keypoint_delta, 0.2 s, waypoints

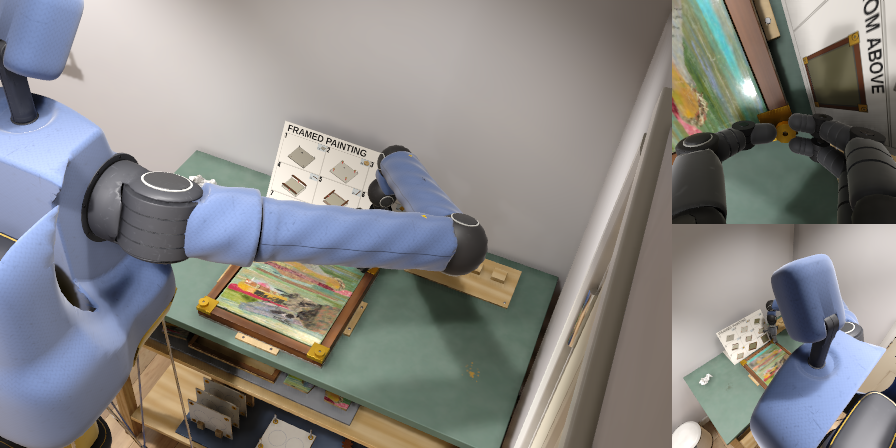R 177 1524 1413, 0 100 0, 75 1 66, 13, tips 0 -20 158, 15 14 160, -15 17 160. Base. Camera 1571, 3 70 72, 100 -5 0

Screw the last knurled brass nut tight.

R500500500498500495502500505t500497500i500504500m500503500 B500500500
